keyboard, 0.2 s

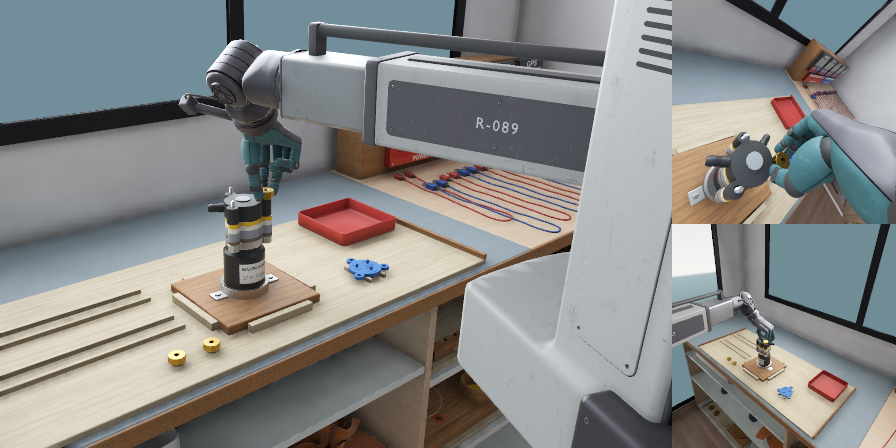R -101 372 1043, 1 100 0, 31 0 95, 16, tips 16 31 121, 23 62 122, 6 63 123, -8 30 72, -17 30 63. Base. Camera 572, 1 38 92, 100 -3 0

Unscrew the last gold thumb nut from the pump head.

> f1 s1 q25 x15 thumb 0 3 -2 index -1 -2 0 ring 0 -1 -2 little 1 0 -3
